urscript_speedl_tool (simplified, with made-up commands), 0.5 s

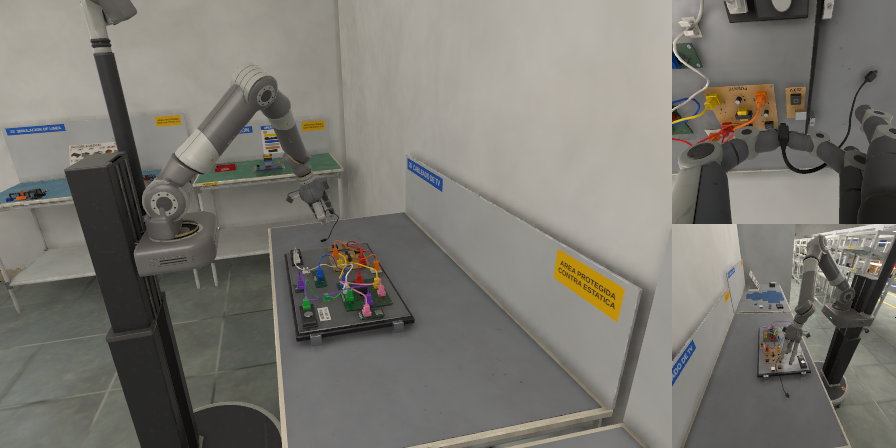R -75 566 1494, 31 95 6, -8 -3 100, 5, tips 0 -16 157, 30 95 176, 0 13 158, -30 94 176. Base. Camera 739, -2 36 93, 100 6 0

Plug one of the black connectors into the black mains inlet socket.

speedl(in_tool([-0.023, 0.043, 0.116, -0.07, -0.24, -0.19]), a=5)
rq_move(255)
set_thumb([0.000, 0.000, 0.000])
set_index([0.000, 0.000, 0.000])
set_middle([0.000, 0.000, 0.000])
set_ring([0.000, 0.000, 0.000])
set_base([0.000, 0.000, 0.000])
